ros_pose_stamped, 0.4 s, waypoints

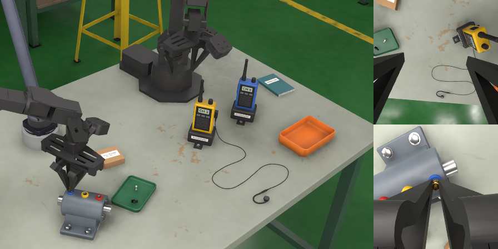R 275 -133 94, -1 -4 -100, -99 -16 1, 6. L 301 217 267, -7 -1 -100, 6 100 -1, 66. Camera 1100 -830 1078, -48 65 -59, 76 64 9
right_pose: {position: {x: 0.2754, y: -0.1326, z: 0.0937}, orientation: {x: 0.760, y: -0.650, z: 0.009, w: 0.016}}
right_gripper: {position: 0.0059}
left_pose: {position: {x: 0.3013, y: 0.2168, z: 0.2671}, orientation: {x: -0.031, y: -0.999, z: 0.005, w: 0.034}}
left_gripper: {position: 0.0660}

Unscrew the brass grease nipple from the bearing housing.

right_pose: {position: {x: 0.2740, y: -0.1334, z: 0.0939}, orientation: {x: 0.953, y: -0.301, z: 0.000, w: 0.022}}
right_gripper: {position: 0.0000}
left_pose: {position: {x: 0.3015, y: 0.2165, z: 0.2665}, orientation: {x: -0.032, y: -0.999, z: 0.003, w: 0.034}}
